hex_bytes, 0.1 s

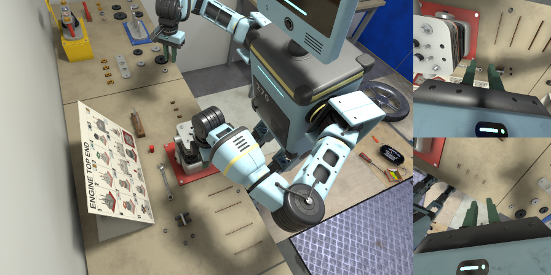R -97 638 863, 1 100 0, -93 1 37, 21. L 47 721 428, 0 100 0, 33 0 -94, 27. Base. Camera 920, 7 81 59, 100 -8 0

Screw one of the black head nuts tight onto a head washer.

800800800800800800CF373291B8AB804802642C14800800800
